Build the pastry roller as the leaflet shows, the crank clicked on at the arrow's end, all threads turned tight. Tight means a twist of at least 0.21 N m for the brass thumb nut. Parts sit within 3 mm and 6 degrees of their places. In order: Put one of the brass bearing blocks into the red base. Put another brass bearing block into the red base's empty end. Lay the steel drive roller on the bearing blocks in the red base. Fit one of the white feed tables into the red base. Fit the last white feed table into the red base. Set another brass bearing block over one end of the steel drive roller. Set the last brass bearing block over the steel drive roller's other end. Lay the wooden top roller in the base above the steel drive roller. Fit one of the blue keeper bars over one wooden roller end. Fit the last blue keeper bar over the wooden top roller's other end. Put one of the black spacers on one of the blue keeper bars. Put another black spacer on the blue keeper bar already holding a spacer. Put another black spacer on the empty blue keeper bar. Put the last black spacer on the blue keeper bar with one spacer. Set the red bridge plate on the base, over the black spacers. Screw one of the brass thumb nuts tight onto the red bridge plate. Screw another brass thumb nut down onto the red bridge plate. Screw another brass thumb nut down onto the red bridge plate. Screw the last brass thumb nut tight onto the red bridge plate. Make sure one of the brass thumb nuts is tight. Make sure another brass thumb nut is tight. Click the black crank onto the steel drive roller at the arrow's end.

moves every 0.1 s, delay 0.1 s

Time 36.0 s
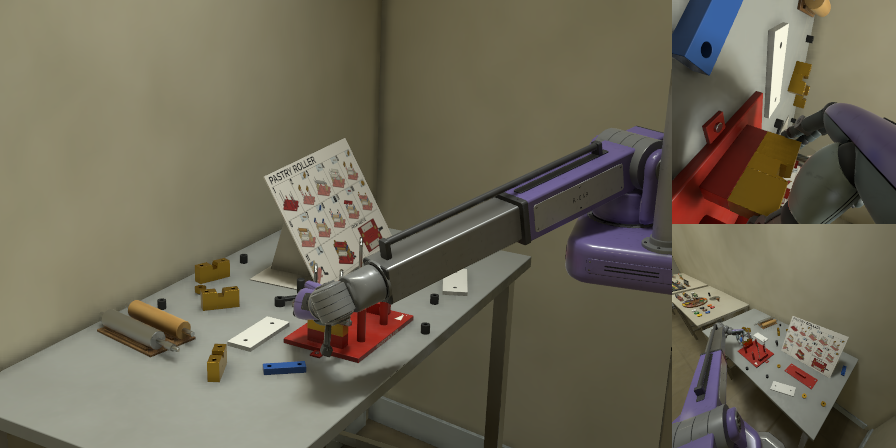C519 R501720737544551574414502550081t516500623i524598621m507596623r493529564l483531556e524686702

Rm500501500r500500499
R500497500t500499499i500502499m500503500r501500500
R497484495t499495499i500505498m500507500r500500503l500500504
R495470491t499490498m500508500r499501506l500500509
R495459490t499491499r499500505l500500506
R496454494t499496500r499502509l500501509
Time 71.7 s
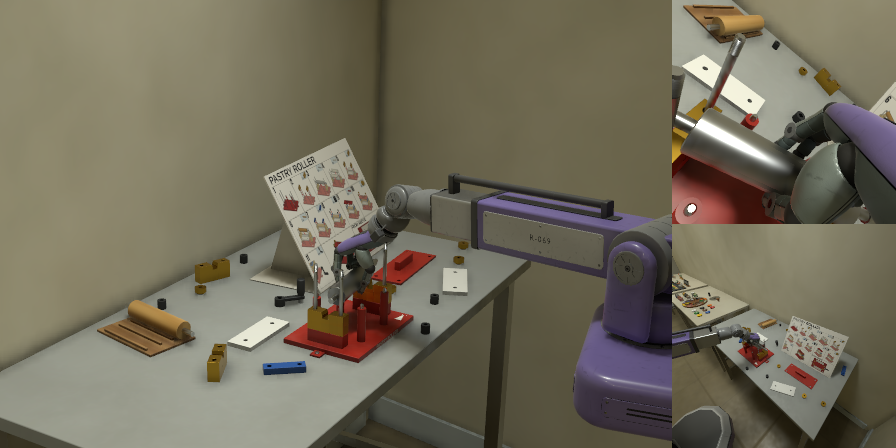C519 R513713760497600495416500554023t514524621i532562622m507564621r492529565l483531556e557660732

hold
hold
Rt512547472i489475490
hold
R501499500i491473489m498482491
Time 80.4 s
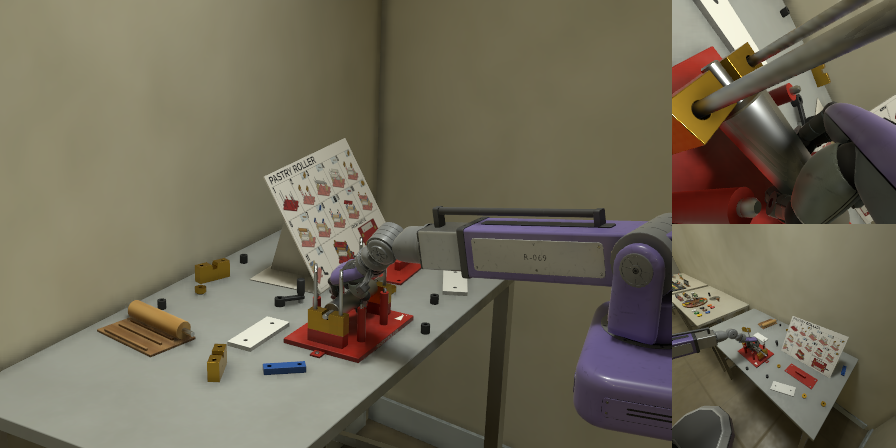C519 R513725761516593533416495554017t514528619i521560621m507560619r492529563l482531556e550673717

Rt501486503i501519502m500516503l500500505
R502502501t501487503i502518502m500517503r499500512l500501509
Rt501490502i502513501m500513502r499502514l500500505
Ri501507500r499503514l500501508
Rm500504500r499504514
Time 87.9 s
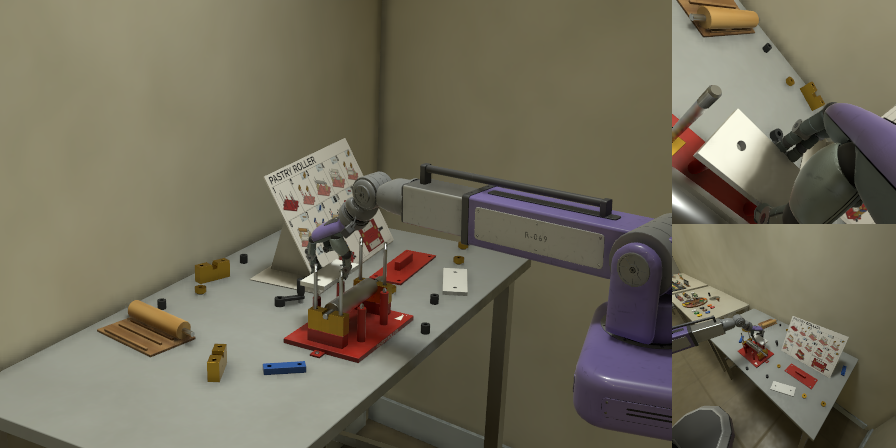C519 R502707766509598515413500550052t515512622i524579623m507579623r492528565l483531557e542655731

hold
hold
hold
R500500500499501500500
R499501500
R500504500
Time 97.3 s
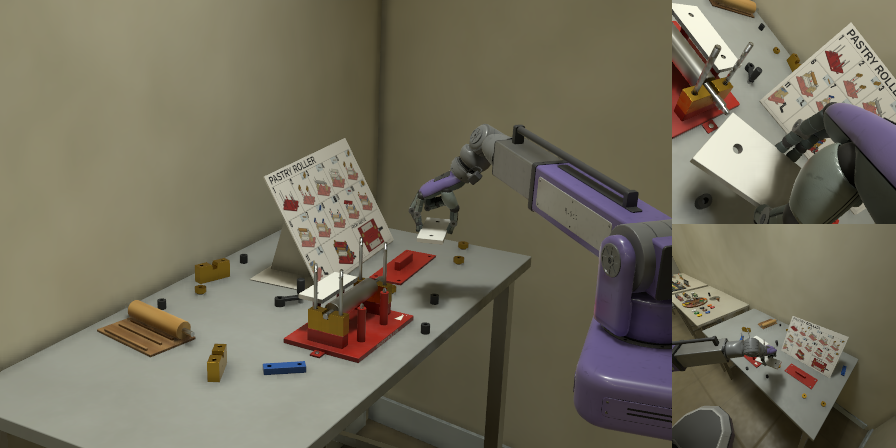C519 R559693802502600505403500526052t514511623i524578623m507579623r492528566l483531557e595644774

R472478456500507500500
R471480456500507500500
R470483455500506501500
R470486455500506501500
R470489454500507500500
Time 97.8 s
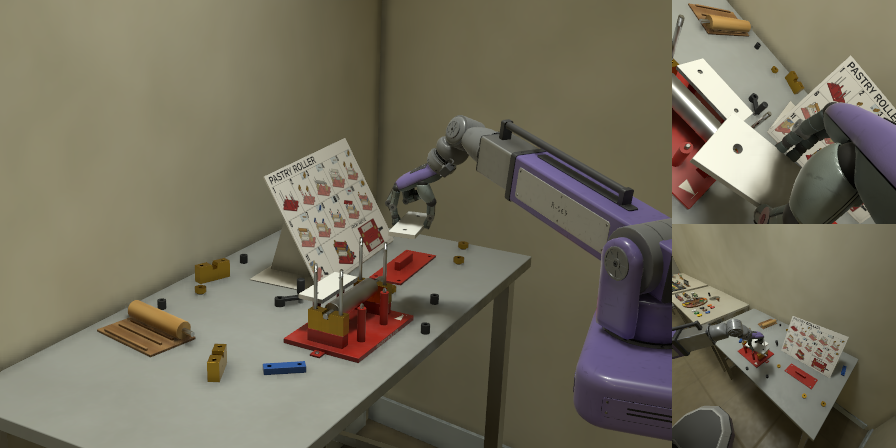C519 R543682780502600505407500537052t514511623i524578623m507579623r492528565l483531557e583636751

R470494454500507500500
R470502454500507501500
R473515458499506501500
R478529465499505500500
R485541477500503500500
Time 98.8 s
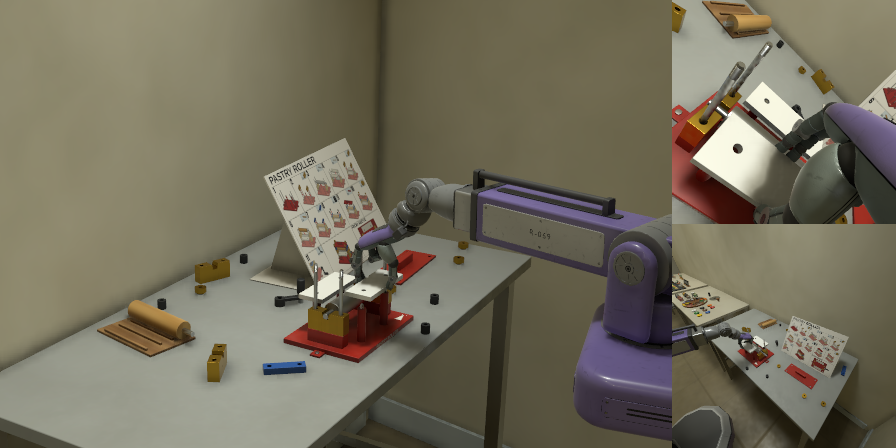C519 R525707752503600504414500550052t515511623i524578623m507579623r492528564l483531557e566654721

hold
hold
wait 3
R501499501
hold
hold
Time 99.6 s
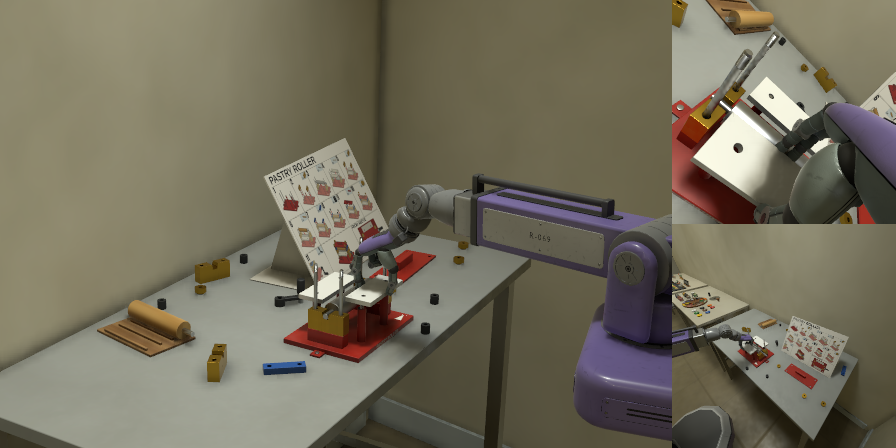C519 R525709752503600504414500550052t515512623i524579623m507579623r492529564l483531557e566657721

hold
R500501500500501500500
R499503500501502499500
R499506500
R500507500
R501507500
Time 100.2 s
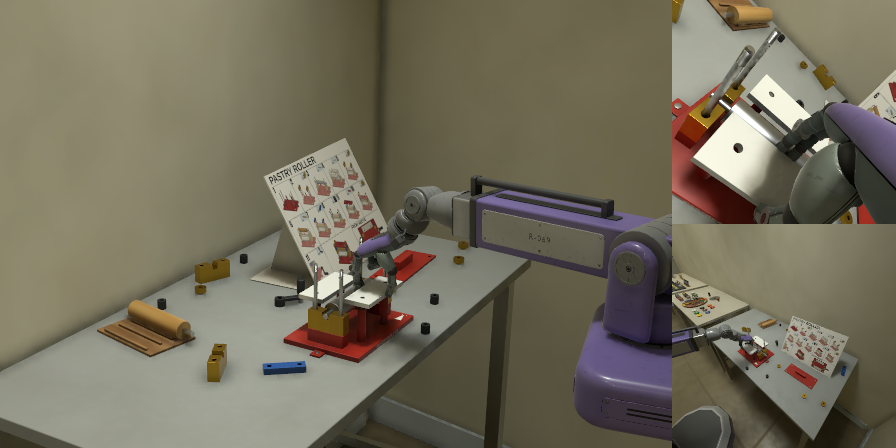C519 R524711752504600505415501552052t515512623i524579623m507579623r492529564l483531557e566658720

R500506500
R500504500
hold
hold
hold
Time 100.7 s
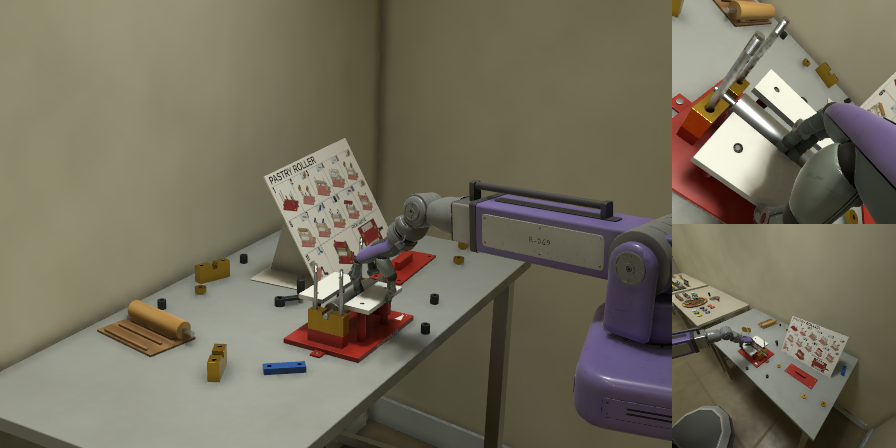C519 R524713752504600505415501552052t515512623i524579623m507579623r492529564l483531557e565660720

Rt502519497i499488499m499489498r500500499
Rt501506499i500496500m500496499l501500500
Rt500499500i500501500m500501500r499500500l499500500
Rr499500500l499500500
Rt500499500i500501500m500501500r500500499l500500501
Ri500501500m500501500r501500500l501500500
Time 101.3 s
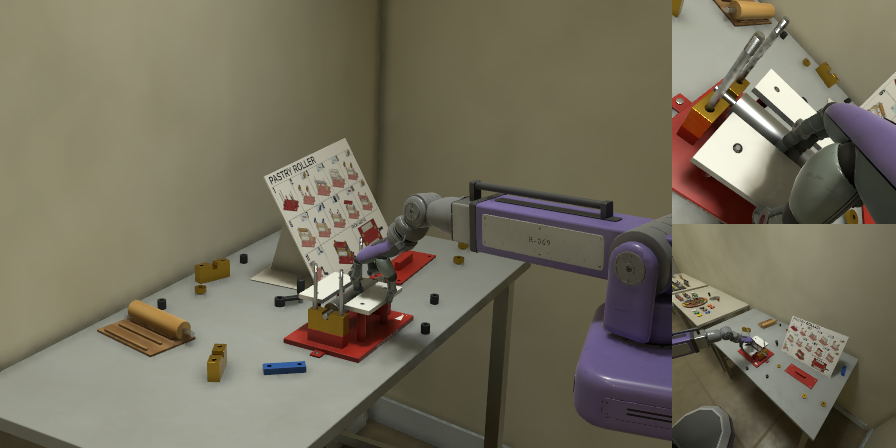C519 R525713752504600505415501552055t515510623i524580623m507581623r492528564l482531556e565660720

Rt500497500i500504500m500503500
Rt500495499i500508500m500506500r500500503l500500502
Rt500496499i500509500r500499505l500499506
Rt500500499i500510499r499502509l500501510
R499498500t500503500i500510499m499504500r499501506l500500506
R496484498499502500500i500511499r499501504l500500505
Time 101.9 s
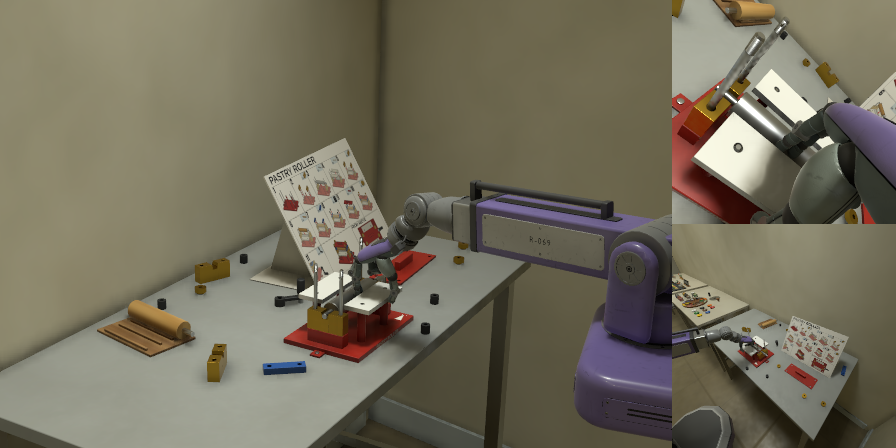C519 R525713752504600505414501552063t515505622i524582624m507585623r492528570l482531562e566660720

R492468495498504501500t500499500i500513498m499506500r500501503l500500505
R486457490497507503500t500495500m500506500r500501503
R480455486497510505500t500491500i500504499m500508500l500501502
R474457483496512507500t500489500i500504499m501509500r500501502l500501502
R470460480495514508500t500489500i500506498m500510500
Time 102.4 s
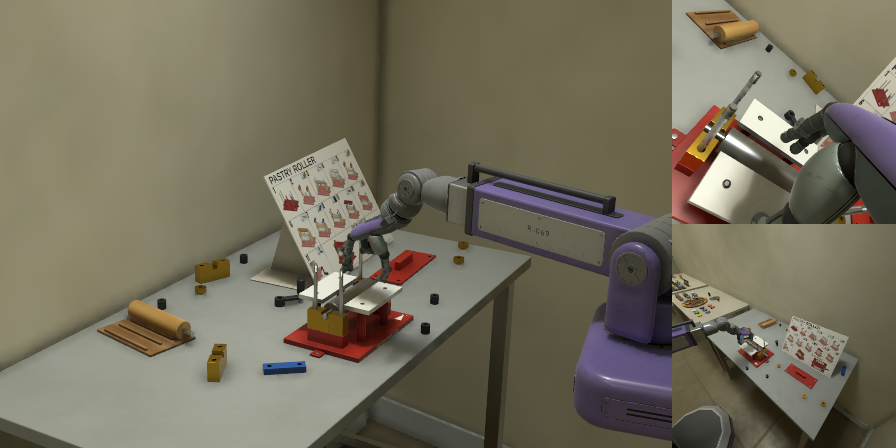C519 R519698748500600502420499560076t515503622i524596621m506593623r492530576l482531568e562648717

R468468478494516508500l500501502
R467475477494517509500m500504500
R468486477495516509500
R468493477495516509500
R468503477495516509500
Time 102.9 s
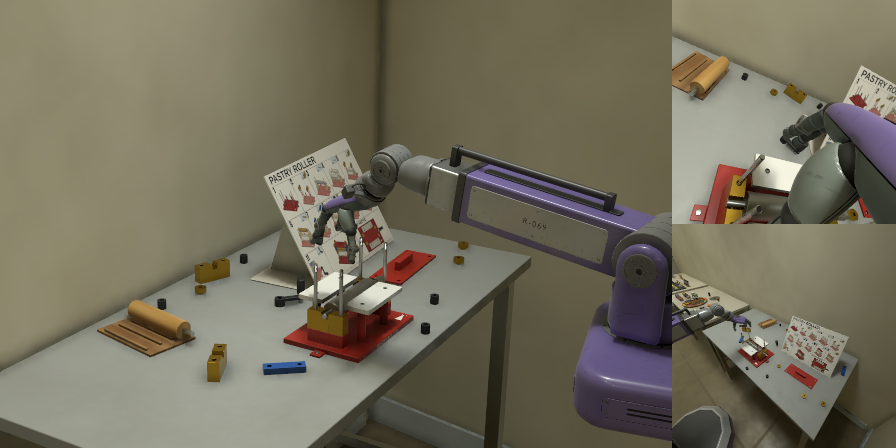C519 R502683737485599494440495580093t515492622i524602620m506603623r492531578l482532570e550638706

R467510477495517509500
R467517476496517510500
R467523476496517510500
R468529477496516510500
R468533477496516509500
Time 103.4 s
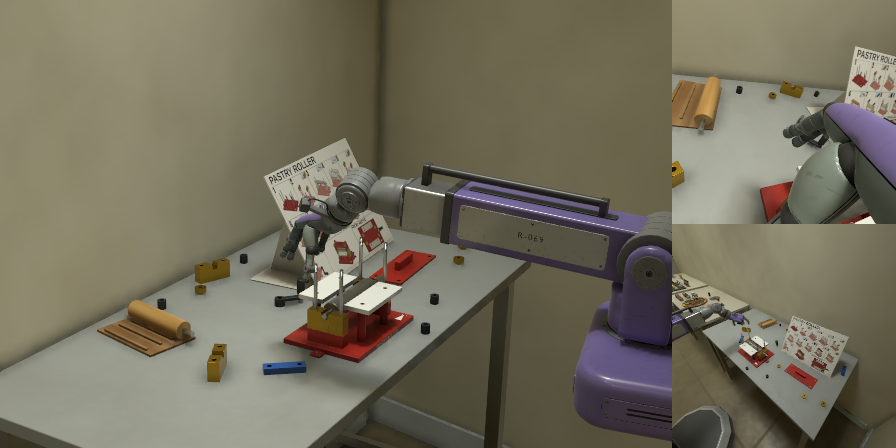C519 R484689725468594494467495594093t515492622i524602620m506603623r492531578l482532570e536645693

R469537477496516509500
R470540478496515509500
R472541480497514509500
R474540481497514509500
R478535483498512507500
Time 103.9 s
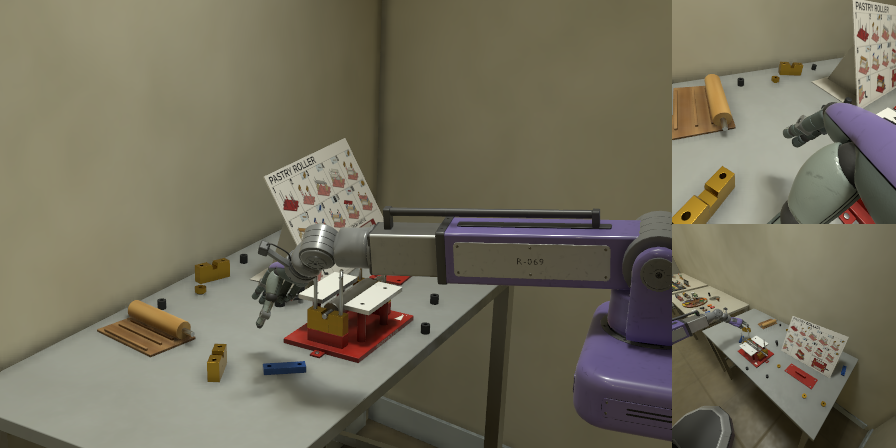C519 R467709714452588499494497600093t515492622i524602620m506603623r492531578l482532570e520664680

R483528487498509505500
R491516493499505503500
hold
R502499500
hold
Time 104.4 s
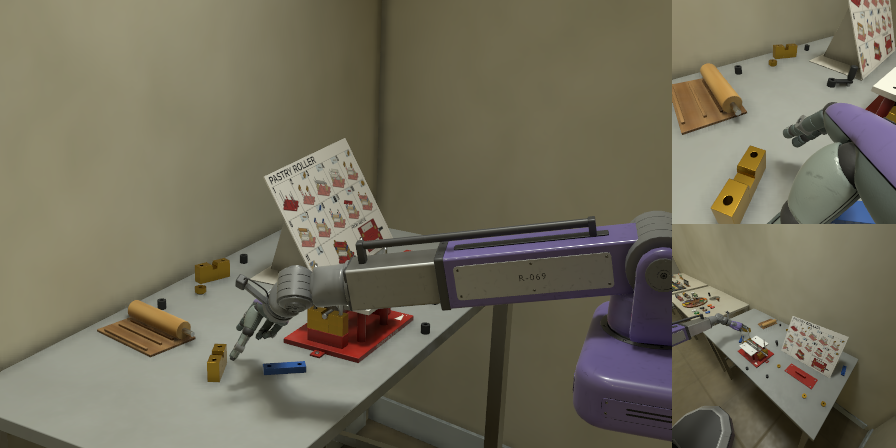C519 R459721709446584505508500600093t515492622i524602620m506603623r492531578l482532570e511676673

hold
R490506502
R480514503499500500500
R477517503
R482515502
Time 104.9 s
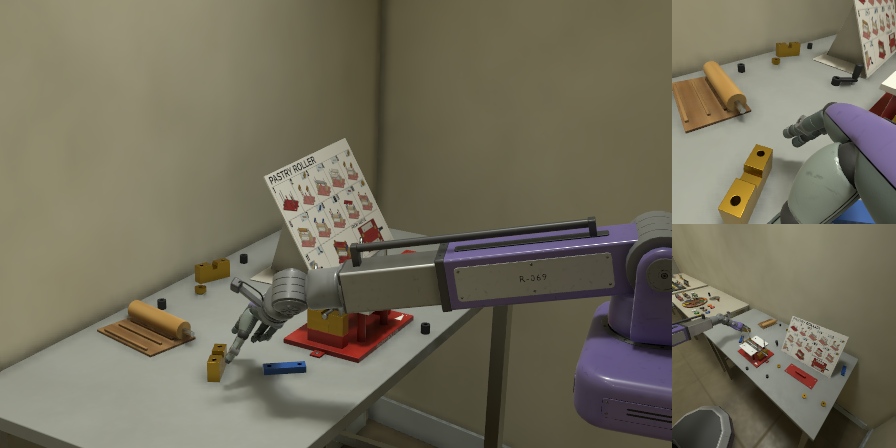C519 R455724709446584504507500600093t515492622i524602620m506603623r492531578l482532570e507678674

R488512501
R492511501
R497506501
hold
hold
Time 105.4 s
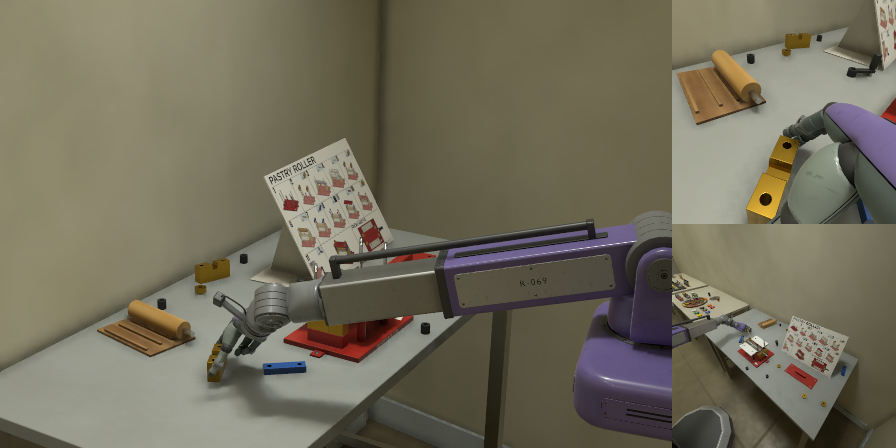C519 R448730710446584504507500600093t515492622i524602620m506603623r492531578l482532570e501684675

Rt500503500i500497501m500497500
Rt500505500i500496501m500496500
Ri500496501m500496500
Rt500504500i500497501m500496500
Rt500504500i500499500m500496500
Rt500504500i500504499m500496500
Rt500504500m500496500
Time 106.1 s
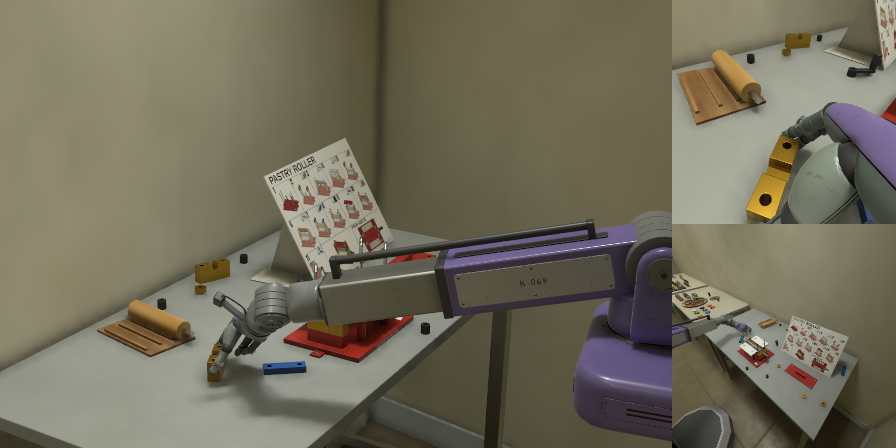C519 R449730710446584504507500600084t515498622i524599621m506597623r492531578l482532570e501684675

Rt500499500m500496500
Rt501520500i499489503m500490500r500500498l501500499
Rt502541495i499478504m500479499r500499496l501499496
Rt504557485i498469503m499470496l502499496
Ri498473502m499470495r500499496l502499496
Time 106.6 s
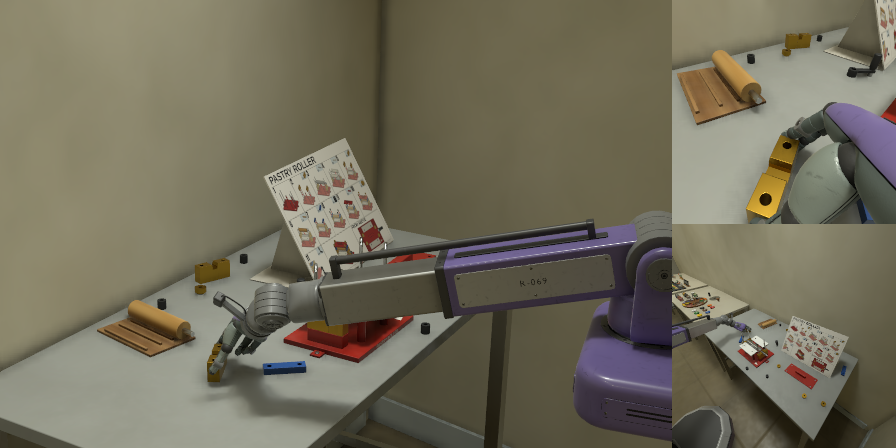C519 R449730710446584504507500600079t515501622i524597621m506594623r492531576l482532568e501684675

R502491502500499500500t505557483i498472502m499468494r500499496l502500496
R506475504500497500500m500468494r500499496l501499496
R513460508500493501500r500499496l501499496
R524452513500488501500r500499496l501499496
R530451518500483500500r500499496
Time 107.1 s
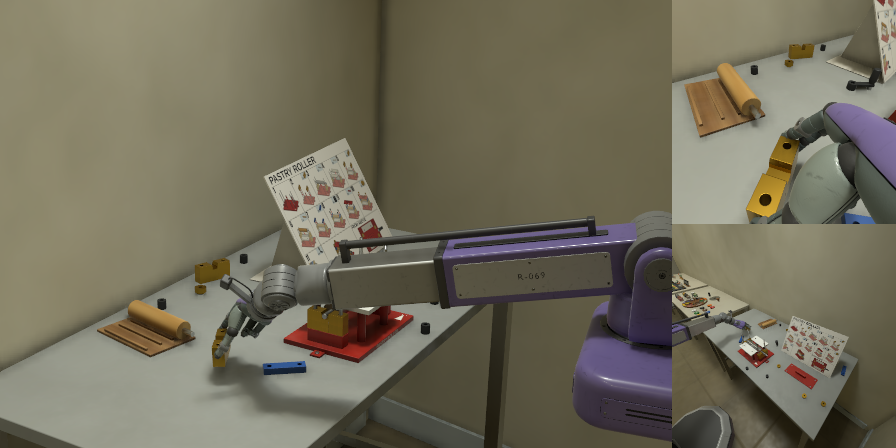C519 R452720711445584500500500600078t514502623i523596621m506594623r492529571l484530561e504677677

R533452520500481500500r500499496
R534453521500480501500r500499496l500501499
R535455521500480501500
R534457521501480500500
R534460521501480500500r500500497l500501499
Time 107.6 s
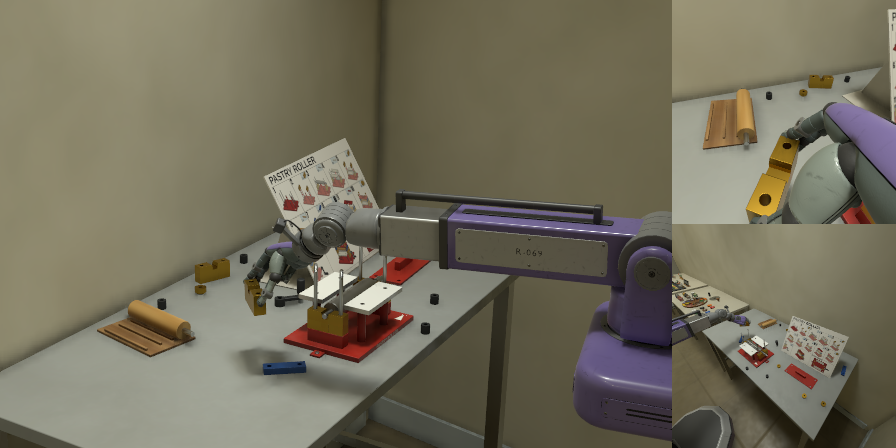C519 R468697721449584481467501594078t514502623i523596621m506594623r492528567l484531558e527657693

R534463521500480500500
R534466521500479501500
R533471521500479500500
R533476521500480500500
R534482520500480500500r499501498
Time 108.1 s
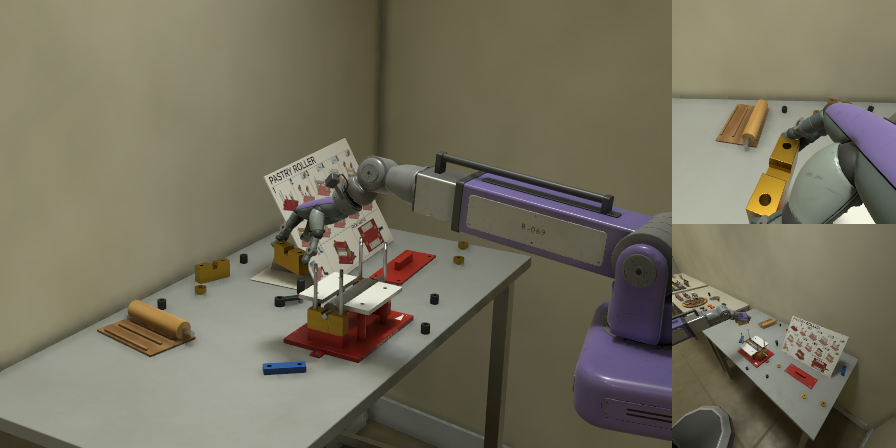C519 R485680730459584465436500577078t514502623i523596621m506594623r492528565l483531557e545643711

R533490519500480500500
R531503518499481500500
R526516516499484500500
R518518511500489500500
R508509505
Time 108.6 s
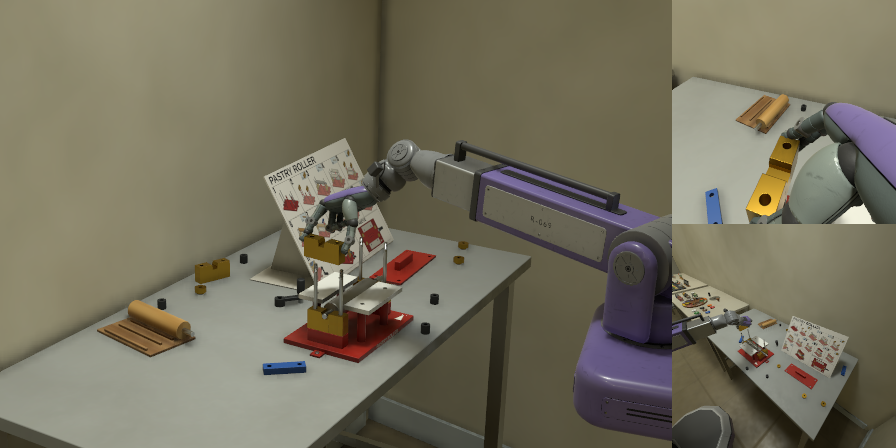C519 R501682739471584454415500553078t514502623i523596621m506594623r492529564l483531556e557642730

hold
R501498499
hold
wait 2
R501499500498499500500
R502501500496498500500
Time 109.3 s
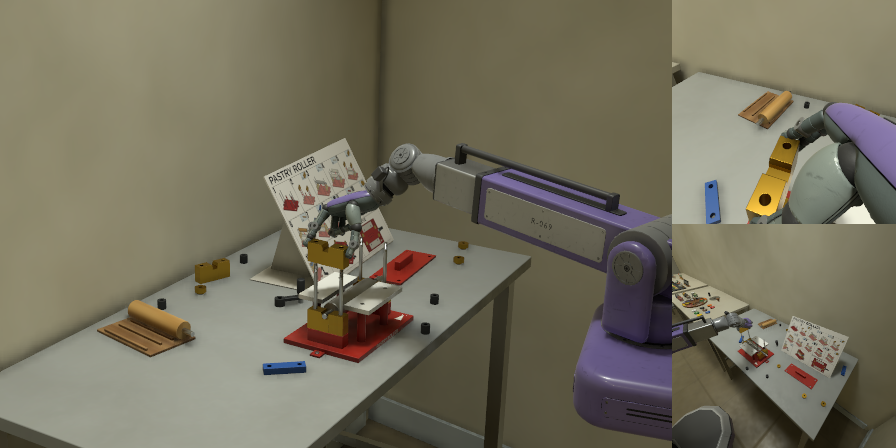C519 R502683740472584453414500551078t514502623i524596621m506595623r492529564l483531556e558644733

R502505500
R501511500
R501522499
R501534499
R501541499
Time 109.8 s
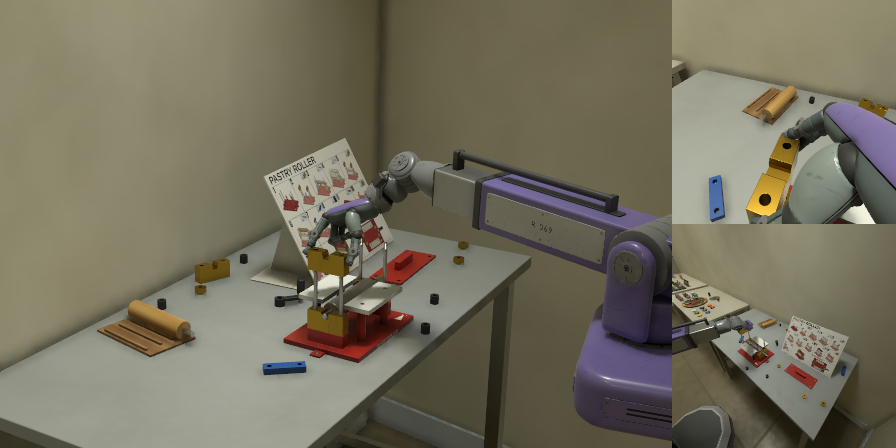C519 R502689739473582450413502549078t514502623i524596621m506595623r492529564l483531556e558650735

R501542500
R501535499
R501523499
R501511499
hold
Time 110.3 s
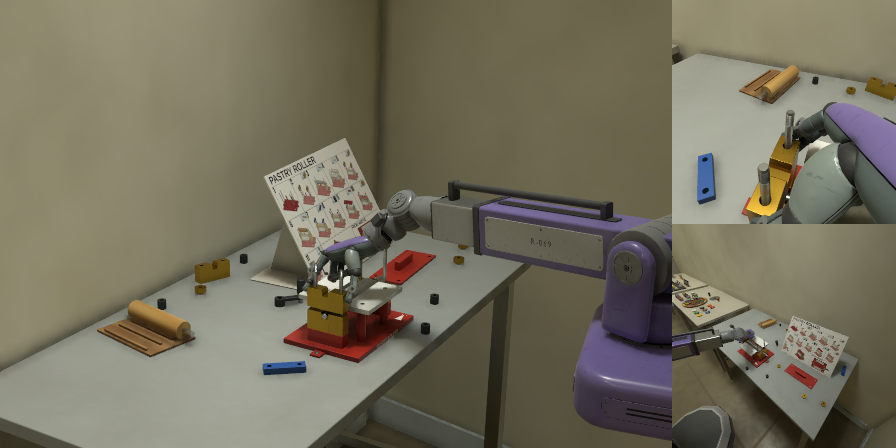C519 R502708739473582450413501550078t514502623i523597621m506595623r492529564l483531556e558666735

hold
R501500499t505545490i498479502m500475497r500500499
Rt501516499i499493501m500491500
Rt500499500i500501500m500501500r499500500l499500500
Rr499500500l499500500
Rt500499500r500500499l501500500
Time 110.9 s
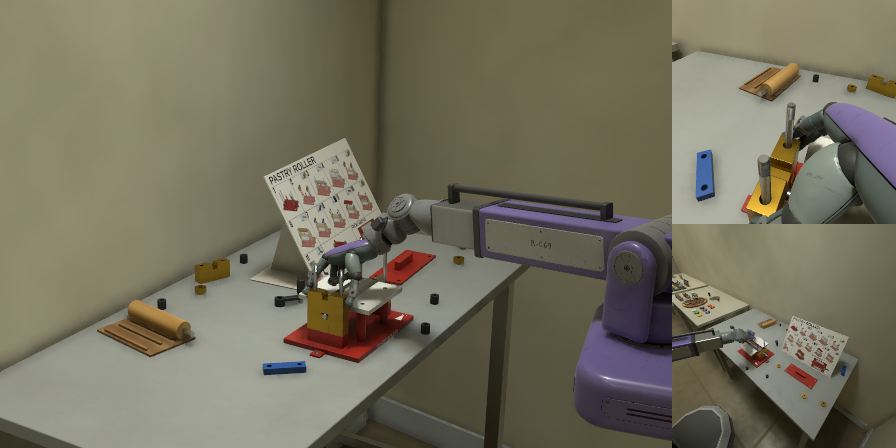C519 R502709739473582450413501549080t514501623i523598621m506596623r492529564l483531556e558666734

Ri500499500m500501500r501500500l501500500
R501497501t500498499i500502499m500502500
R502485505500501500500t501495499i500505498m500507500r500500503l500500502
R503471509500502500500t501490498i500506498m501508500r500499505l500500508
R503461513499505500500t501492499i500503499r499501509l500500510
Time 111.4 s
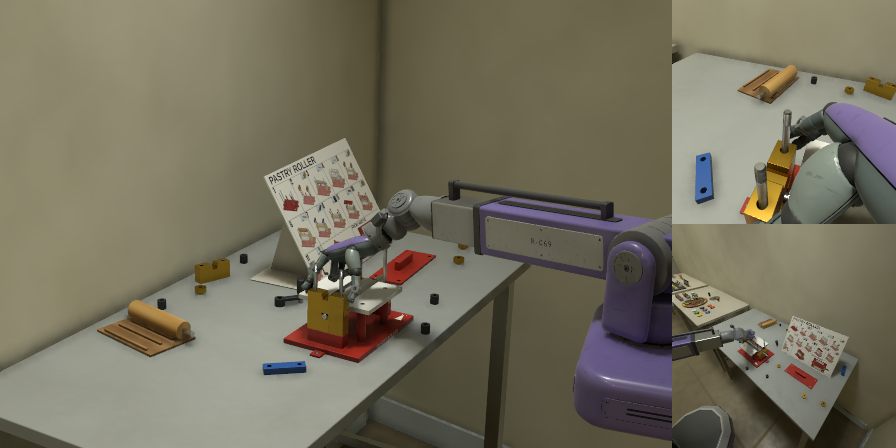C519 R502706740473582450414502550090t514497622i523602620m506601623r492528566l483531557e558665735

R501459517499507500500t500496500r499501506l500501510
R499462521499511501500r499501504
R497467524500514501500t500501500m500499500r500501503l500501504
R496475527500517501500r500501502
R495484529499518501500t500501500m500498500r500501502
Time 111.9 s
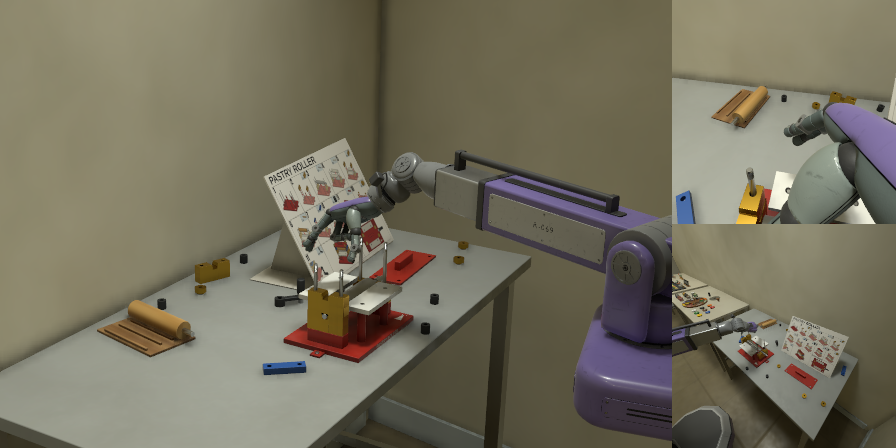C519 R502687751464582455424502565093t515491622i523604619m506605623r491530576l482532568e559649738

R495491530499518501500i500499500r500501502l500501502
R495495530500518501500i500498501
R495498529500519501500l500500502
R495500529500519502500
R495502529500519502500
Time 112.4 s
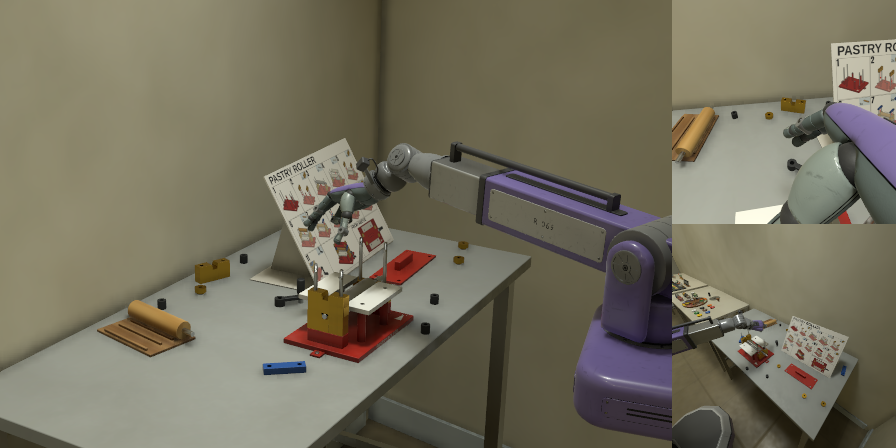C519 R498684767449580468449502586093t515492622i523602620m506603623r492531578l482532570e557646741

R495503528500519501500
R494505529500519501500
R494505528501518501500
R494504528501519501500
R495503526501518501500
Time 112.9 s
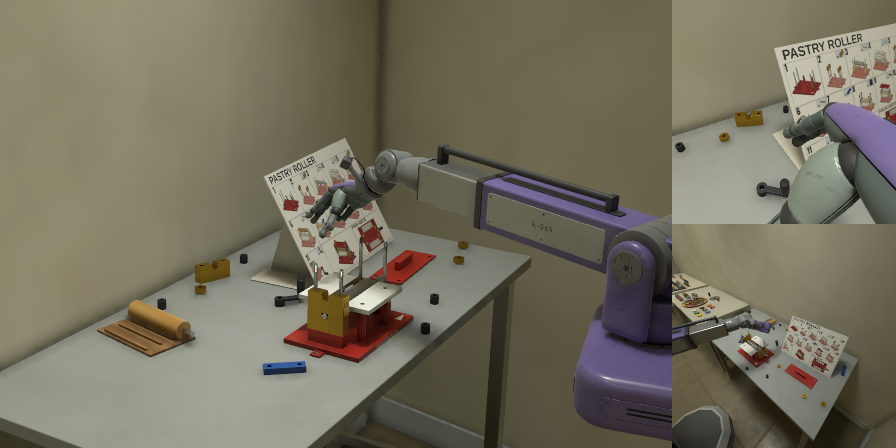C519 R495686783440579486479501598093t515492622i523602620m506603623r492531579l482532570e551648744

R496501517500512501500
R499500507
hold
hold
hold
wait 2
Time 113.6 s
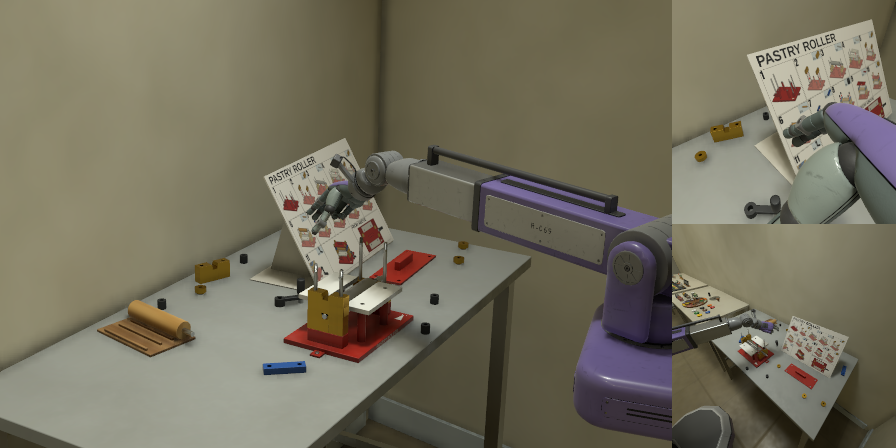C519 R494686789438578494493501600093t515492622i523602620m506603623r492531579l482532570e547649746

B506501500
B516504500
B528507500
B538509500
B546511500
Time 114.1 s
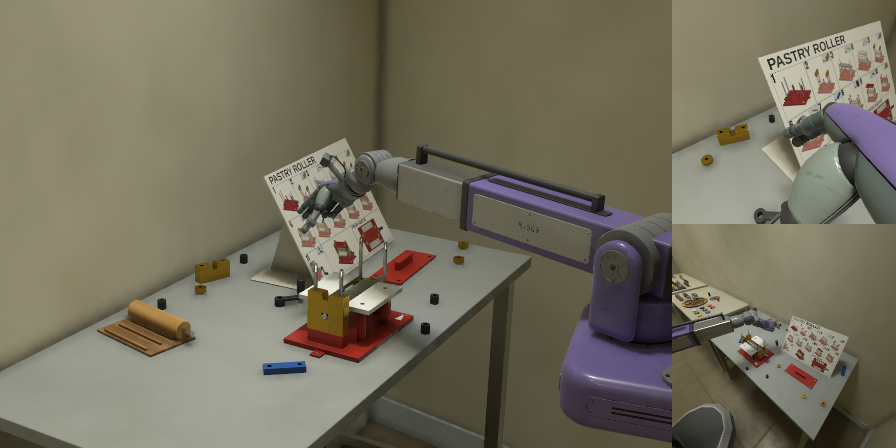C519 R486686790438578494493501600093t515492622i523602620m506603623r492531579l482532570e541649746

B553513500
B558514500
B561514500
B559514500
B557514500
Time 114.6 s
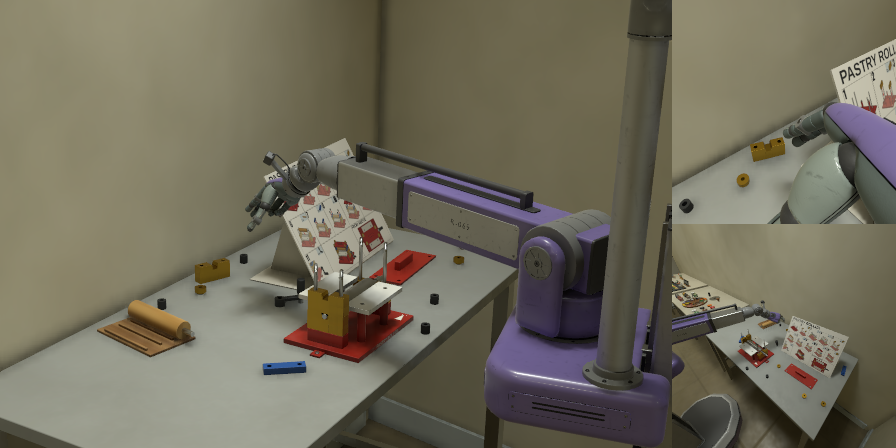C519 R456686794438578494493501600093t515492622i523602620m506603623r492531579l482532570e512649750

B552513500
B545511500
B536508500
B525506500
B514503500
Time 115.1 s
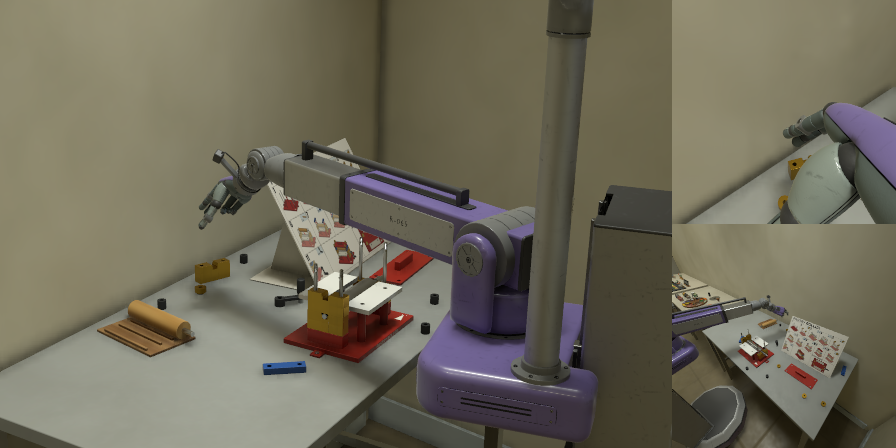C519 R431686796438578494493501600093t515492622i523602620m506603623r492531579l482532570e486649753

hold
hold
hold
hold
hold
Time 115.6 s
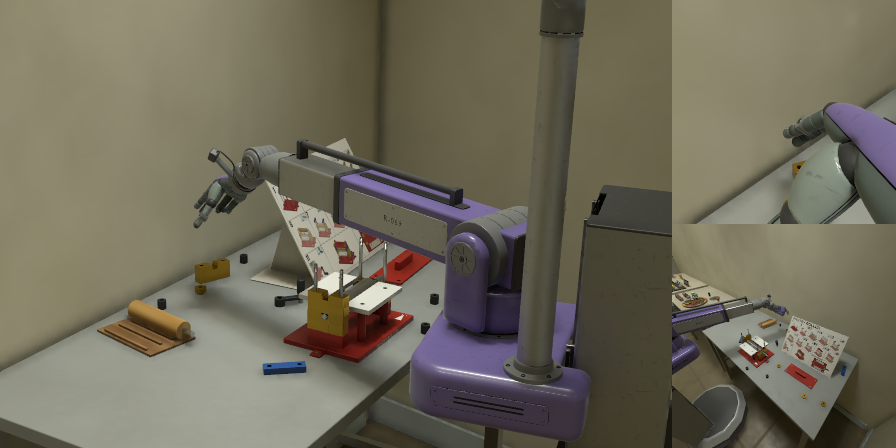C519 R430686797438578494493501600093t515492622i523602620m506603623r492531579l482532570e483649753

hold
hold
R504499506500507500500
R506499512500515501500
R507500514500519501500
R507502514501519501500
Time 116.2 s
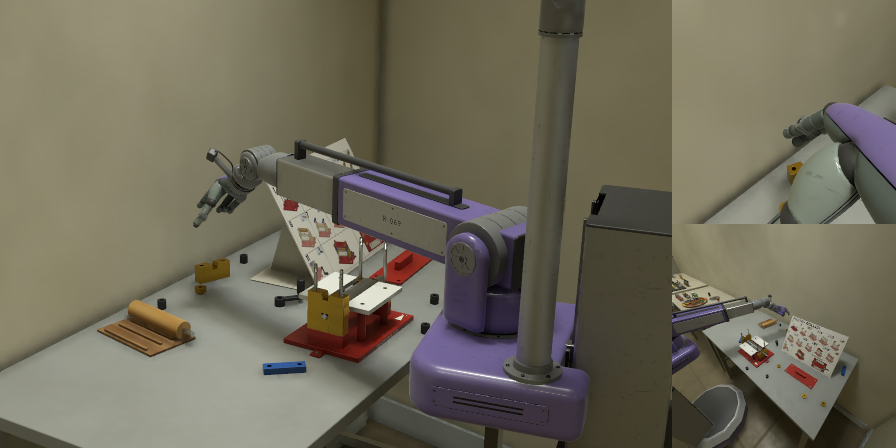C519 R431686799437578500502502600093t515492622i523602620m506603623r492531579l482532570e481649753

R508505514501519501500
R508507514501519501500
R507508515501519501500
R506509515501519501500
R506511514501519501500
